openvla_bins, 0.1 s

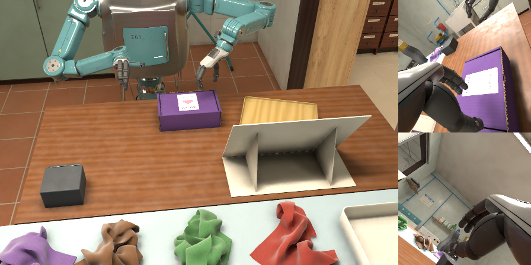R -280 -183 1584, 12 92 -39, 6 -39 -92, 30, tips 16 25 124, 21 69 125, 4 69 125. L 33 -198 1635, -5 81 59, 74 -37 56, 61, tips 15 -9 124, 21 -84 125, 4 -85 125. Base. Camera 1866, 0 -77 -63

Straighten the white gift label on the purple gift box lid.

128 128 128 128 128 128 78 128 128 128 128 128 128 128 128 128 146 124 125 125 118 124 160 128 128 128 128 128 128 128 128 128 128 128 128
